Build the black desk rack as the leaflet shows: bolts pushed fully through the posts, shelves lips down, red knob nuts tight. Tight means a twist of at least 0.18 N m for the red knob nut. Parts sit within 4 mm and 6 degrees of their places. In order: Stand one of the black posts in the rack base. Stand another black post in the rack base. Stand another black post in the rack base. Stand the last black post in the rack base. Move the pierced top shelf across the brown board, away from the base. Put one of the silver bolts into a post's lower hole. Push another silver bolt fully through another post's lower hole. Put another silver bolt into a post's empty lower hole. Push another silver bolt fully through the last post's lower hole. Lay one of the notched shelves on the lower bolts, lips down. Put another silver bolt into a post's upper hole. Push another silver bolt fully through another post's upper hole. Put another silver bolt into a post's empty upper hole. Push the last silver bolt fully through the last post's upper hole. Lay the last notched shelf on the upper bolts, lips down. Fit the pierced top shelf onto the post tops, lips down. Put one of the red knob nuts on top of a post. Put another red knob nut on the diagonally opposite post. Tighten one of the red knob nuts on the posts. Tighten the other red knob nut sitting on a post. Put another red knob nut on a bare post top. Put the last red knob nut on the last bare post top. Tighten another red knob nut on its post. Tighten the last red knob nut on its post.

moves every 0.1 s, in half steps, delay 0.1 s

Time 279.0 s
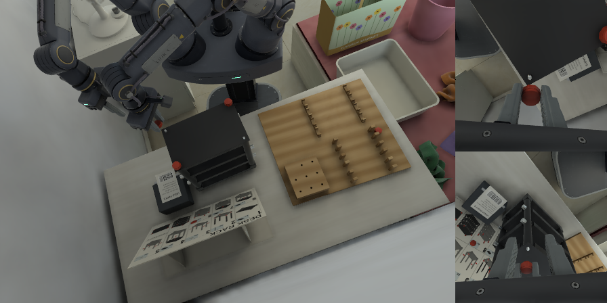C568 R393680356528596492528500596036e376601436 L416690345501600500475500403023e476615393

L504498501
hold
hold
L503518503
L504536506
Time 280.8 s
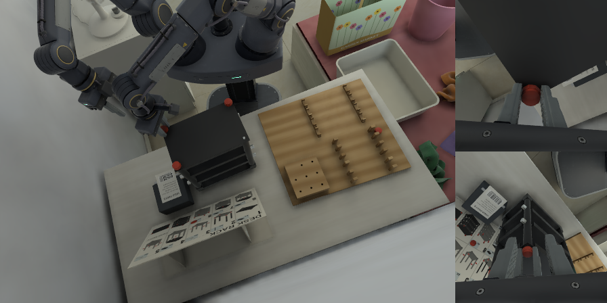C568 R393680356528596492528500596036e376601436 L417700345500600500476500403023e476617391

L504500501
hold
R508500501499488502504 L504488501
R516504497500470506500 L503476503
R526508493500452513500 L511460504500494500504
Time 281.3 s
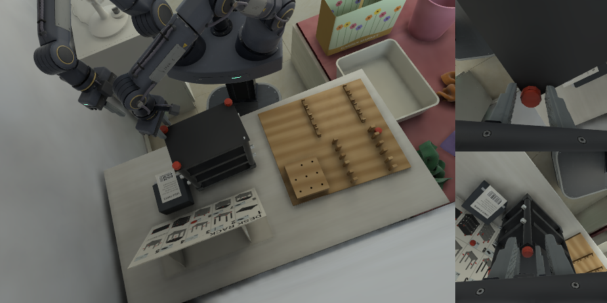C568 R393680356528596492525500597036e376601436 L417700345500600500475500403036e476617391

R534512489499434515500 L526448503502482501500
R539514487496422516500 L552444504501468503500
R539514487495418513500 L579448506503452503500
R538512489493416512500 L601460509506440502500
R536512488494416511500 L613478512504436501500
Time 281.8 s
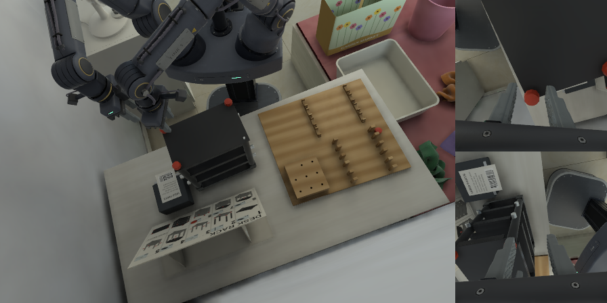C568 R401684352517598504467502594040e375603424 L427689346498600501497501400036e484610396

R535512487493416508500 L619494512504434501500
R533512486493418508500 L622504511503434499500
R532510488493416508500 L622514511503436497500
R530510488492416505500 L619522512501438496500e546484536
R530510488490418503500 L617528511502438494500
